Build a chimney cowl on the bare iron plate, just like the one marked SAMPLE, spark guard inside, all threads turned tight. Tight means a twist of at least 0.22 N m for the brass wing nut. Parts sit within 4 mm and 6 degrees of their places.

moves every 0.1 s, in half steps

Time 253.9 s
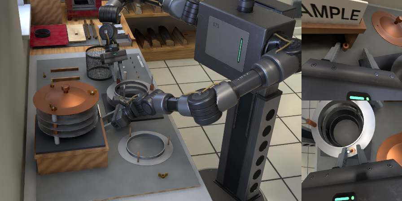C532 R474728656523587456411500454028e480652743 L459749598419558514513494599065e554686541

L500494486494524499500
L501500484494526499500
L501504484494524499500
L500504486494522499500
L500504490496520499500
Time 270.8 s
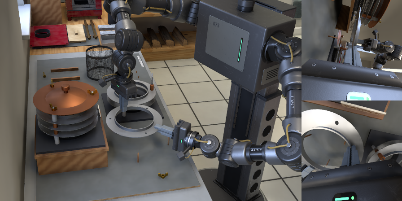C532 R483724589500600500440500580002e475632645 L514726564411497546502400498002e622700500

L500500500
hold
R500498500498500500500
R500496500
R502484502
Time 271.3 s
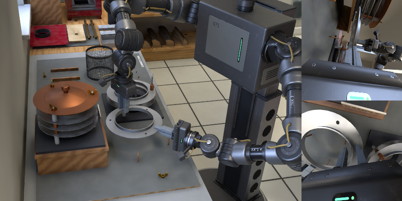C532 R483724589500600500440500580024e475632645 L514726564411499546500400499002e622699500

R502470502
R502460500
R502462500
R500476500
hold
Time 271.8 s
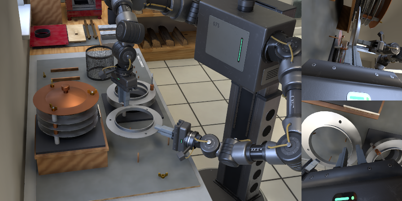C532 R483716589500600500440500580024e476627647 L514726564411499546500400499002e622699500

hold
hold
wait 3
R502498502 L502494502
hold
R502498502
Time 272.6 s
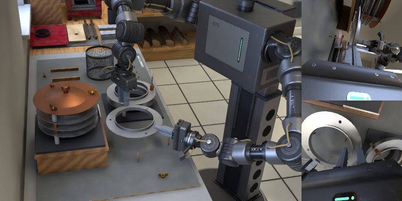C532 R483716589500600500440500580024e476627647 L514726564411499546500400499002e622699500

hold
hold
R502490500 L502520498
R502480500e510482504 L502542498502498502500
R500474500e513472504 L486546498501494496500
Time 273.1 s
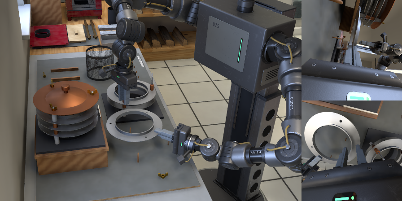C532 R483714589500600500440500580024e477626647 L514732564411500545500400499002e623702501

R500476500e514472502 L468532498502488490500
R500482500 L453516504502478488500
L449510511502470488500
L441504512502468490500
L436504507501474494500
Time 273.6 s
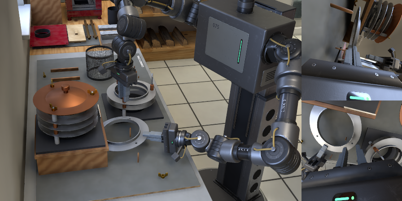C532 R483711589500600500440500580024e479622648 L502736565404511524488401497002e614709506

L431504498501484496500
L427504489e442498518
L426500483500498500500e443488514
L427500485500498502500e446494519
L427498489499492504500e448504529
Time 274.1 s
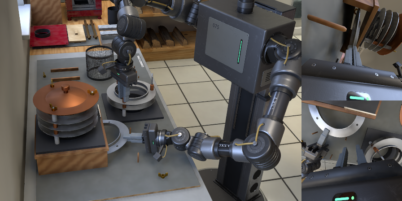C532 R483711589500600500440500580024e479622648 L483737562403514519485401496002e599708511

L428500493499488504500e447512537
L430498494499488506500e448510540
L435498491499492508500
L443498490499496508500
L453498492499494506500
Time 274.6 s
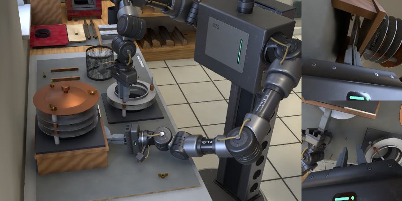C532 R483711589500600500440500580024e479622648 L466738560401512511488401496002e587710520

L472498497
hold
hold
hold
hold
L488498500499498504500
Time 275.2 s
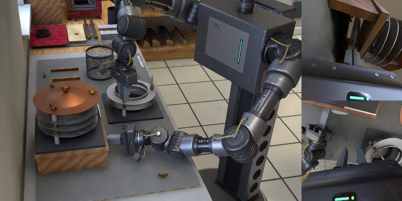C532 R483711589500600500440500580024e479622648 L464738560401512510488401496002e584710522

L478500500499494506500
L471500503497488506500
L473500505497484504500
L470496507499484504500
L472496507499486504500
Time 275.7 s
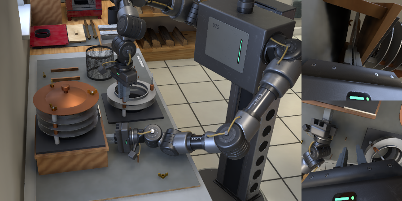C532 R483711589500600500440500580024e479622648 L457739561401511499489401497002e578713530

L473498501500492502500
L476500498500496498500
L482502499501496494500
L489504504501494492500
L495502505501496494500
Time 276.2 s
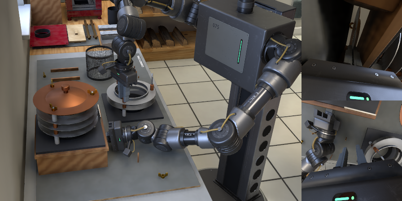C532 R483711589500600500440500580024e479622648 L451740561401516493485401496002e574713535

L502504502
L508504499
L516502501500504498500
L520500500503506496500
L522498500505508497500
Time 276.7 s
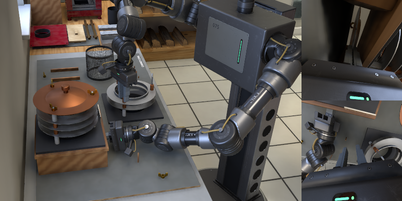C532 R483711589500600500440500580024e479622648 L454740561402516494484401496002e575713533

L521498498505510497500
L519498495502510498500
L517496497502508500500
L517494497502508500500
L518494499502508500500
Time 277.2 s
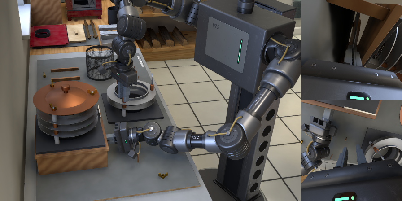C532 R483711589500600500440500580024e479622648 L458740560402519502481402495002e580711527

L519494497502508500500
L512496500
hold
hold
hold
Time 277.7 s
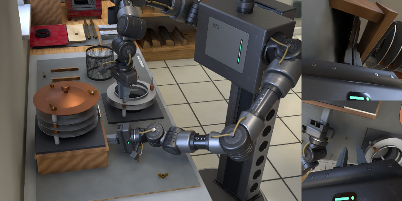C532 R483711589500600500440500580024e479622648 L461740560402520506480402495002e582710524

hold
hold
L508496499501504504500e506494491
L516494499504508503500
L521492498
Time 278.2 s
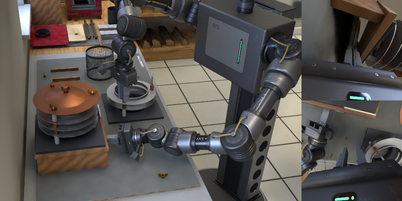C532 R483711589500600500440500580024e479622648 L463740560403520510479402495002e583709522

L519490497501504506500
L512488502498504510500
L506490499498502514500
L504490501
hold
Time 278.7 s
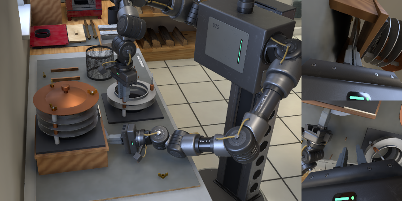C532 R483711589500600500440500580024e479622648 L465738560402515511484401496002e585710521

hold
hold
L486500500499498506500
L472502499499494506500
L467504504499488504500
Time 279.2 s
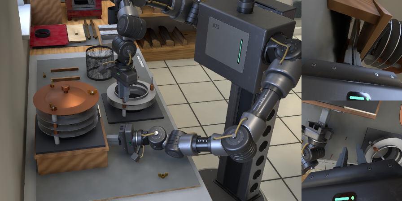C532 R483711589500600500440500580024e479622648 L461739559401514508485401496002e584711523

L468500507497484504500
L469498505497488504500
L470496499499492504500
L470498499499492504500
L473498503497490504500
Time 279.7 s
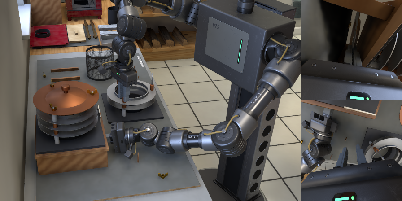C532 R483711589500600500440500580024e479622648 L453740560401514498486401496002e577712531

L473498503497490504500
L477498502499494504500
L486498500
hold
hold
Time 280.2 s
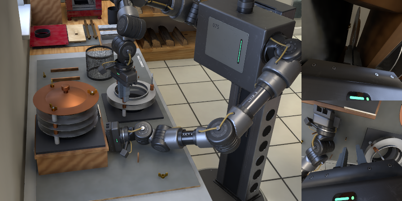C532 R483711589500600500440500580024e479622648 L449740560401514494486401496002e573713537

hold
hold
L499500506498494498500
L499504508499488494500
L508502510501492494500
L519498505503500496500
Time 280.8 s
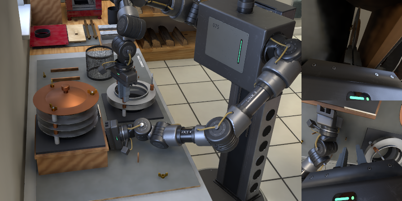C532 R483711589500600500440500580024e479622648 L449741561403519489481402495002e572713538

L526496503502506500500
L528498501502508500500
L527496499502510500500
L525496496504512499500
L523496494504514501500
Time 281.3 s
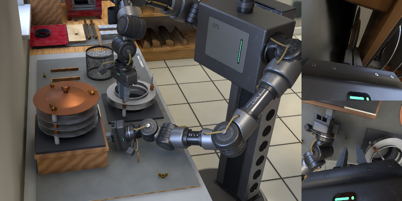C532 R483711589500600500440500580024e479622648 L456740561402521496479402495002e577712531

L523498494504512501500e520488469
L515498497502508500500
L506498499
hold
hold
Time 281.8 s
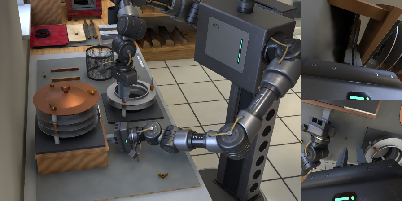C532 R483711589500600500440500580024e479622648 L459740560402521502479402495002e580711527

hold
hold
L496494499499500506500
L492492499498500512500
L484492497
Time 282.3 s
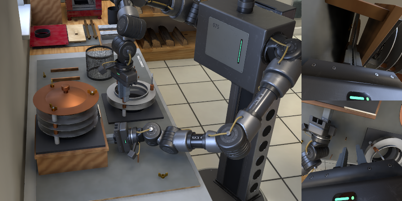C532 R483711589500600500440500580024e479622648 L457740560402517502483402496002e580711527

L482496497
L484498499500496500500
L489500502501492496500
L495500503501494496500
hold
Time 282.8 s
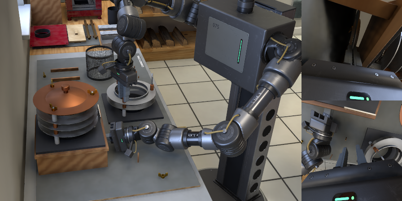C532 R483711589500600500440500580024e479622648 L454741560402521499479402495002e577711530

L502496500
hold
hold
hold
L516496499502506502500
L531494497504512503500
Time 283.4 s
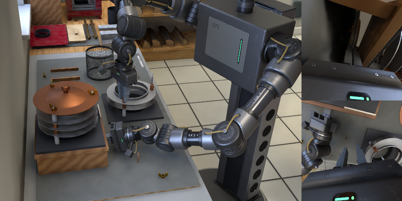C532 R483711589500600500440500580024e479622648 L455741560402522500478402495002e577711529

L540492495504516503500
L541490497504516501500
L541490499504512501500
L542490503504508501500
L542492505504506503500
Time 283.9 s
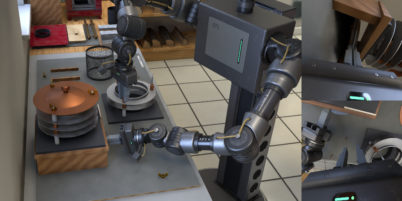C532 R483711589500600500440500580024e479622648 L465739560403523512476403494002e586709520

L542494505502506502500
L542498503502508502500
L542498503504510503500
L542498505e530498479
L543496508501504504500
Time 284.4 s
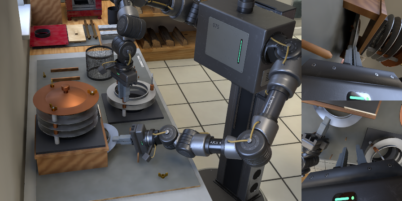C532 R483711589500600500440500580024e479622648 L476739561405523519475403493002e594708514

L541494509
L541496509
L541496507502504502500
L542494505504506501500
L542490503504508499500
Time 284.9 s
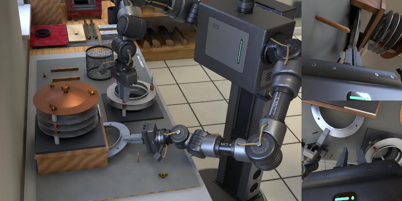C532 R483711589500600500440500580024e479622648 L486739562405524522474404494002e602708510

L542488505504508499500
L540486505504506499500
L539484507505504497500
L539484509503502496500
L539488509502502498500
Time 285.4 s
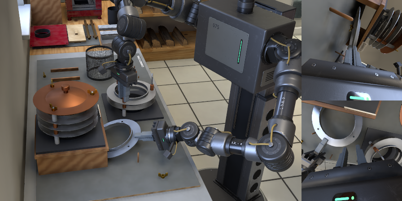C532 R483711589500600500440500580024e479622648 L497736564408528527469405492002e609704505

L539492509
L537496509e525502494
L523496506
L510498504
hold
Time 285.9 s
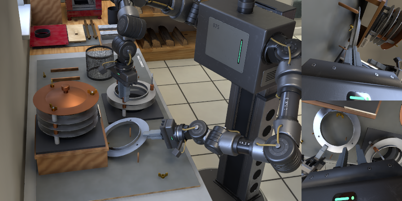C532 R484711589500600500440500580024e479622648 L504736565408529527468406492002e613704503

hold
hold
L495490493503506509500
L488484486503516515500
L489484482502522521500
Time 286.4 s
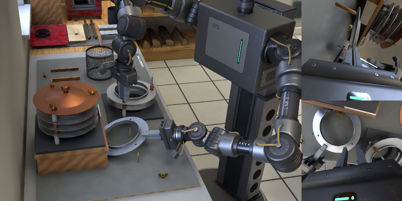C532 R483711589500600500440500580024e479622648 L502735564409525533471405493002e614703502

L501488482502522523500
L526490490499518528500
L549488500498512532500
L555482510497506530500
R502500502 L549470511497502526500
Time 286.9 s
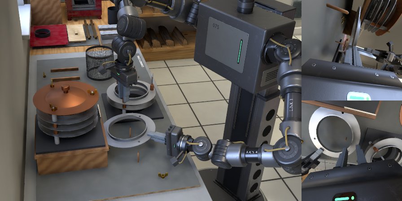C532 R483711589500600500440500580024e479622648 L509732563411506546491400497002e622705502

R500510502 L535462510497500520500
R500522502 L521460508500500514500
R500528500 L510470504500500510500
R502526500
R502516500
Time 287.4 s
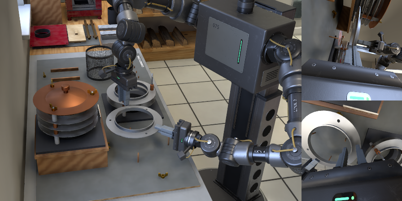C532 R483716589500600500440500580024e478625647 L514726564411499546501400499002e627704501

hold
hold
hold
R499516496500498500500
R497534491500496500500
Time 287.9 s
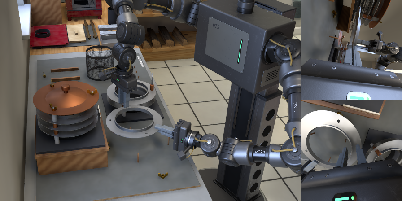C532 R483719589500600500439500579024e477626647 L514726564411499546500400499002e627704501

R497544493
R498540498
R500526500
hold
hold
